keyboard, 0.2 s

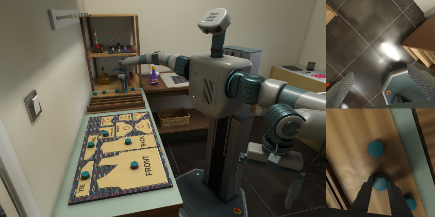R -351 655 1719, 0 100 0, 31 0 95, 33. L 293 506 432, 0 100 0, -92 0 40, 128. Base. Camera 679, 0 44 90, 100 1 0

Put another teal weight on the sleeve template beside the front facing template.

R> r3 x33
